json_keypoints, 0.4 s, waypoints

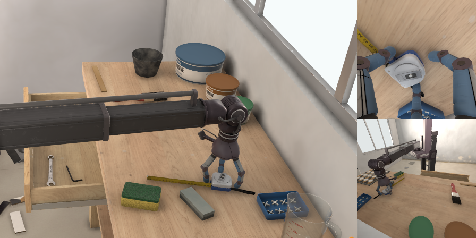R 663 732 900, 0 0 -100, 56 83 0, 78, tips 0 -49 147, 28 16 147, -52 30 146. Camera 1149 -548 1935, -39 75 -53, 85 52 11
{"arm": {"points": [663.0, 731.6, 1019.7, 635.4, 691.2, 899.7, 690.4, 772.3, 899.8], "thumb": [0.0, -48.8, 146.8], "index": [27.6, 16.3, 146.5], "middle": [-52.0, 30.3, 146.4]}}

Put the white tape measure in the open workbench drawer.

{"arm": {"points": [660.5, 723.6, 1019.5, 638.0, 680.2, 899.5, 682.8, 767.2, 899.5], "thumb": [0.0, -48.5, 146.8], "index": [27.8, 16.0, 146.3], "middle": [-52.2, 30.2, 146.6]}}
